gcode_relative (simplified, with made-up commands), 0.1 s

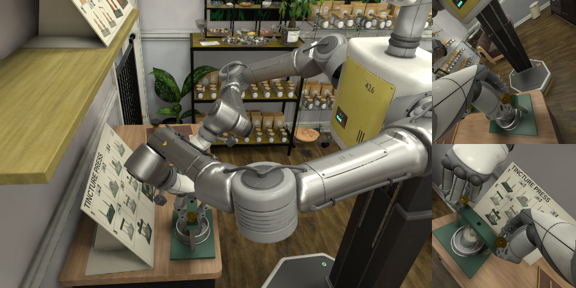R 555 -107 928, -1 1 -100, 98 22 -1, 21, tips 15 31 134, 26 70 136, 7 67 135, -12 46 60. L 566 47 927, 0 -1 -100, 95 30 0, 21, tips 15 -31 134, 26 -67 136, 6 -69 135, -11 -47 60. Base. Camera 611 691 1600, -14 -82 -56, -99 15 2

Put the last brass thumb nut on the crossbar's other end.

T1 G91 G1 X-0.5 Y-0.1 Z-0.1 A0.0 B0.0 C-5.2 S5.6
T2 G91 G1 X0.0 Y0.0 Z0.0 A-0.1 B0.2 C-4.8 S5.7
T2 M100 (index) 0.0 -1.0 0.4
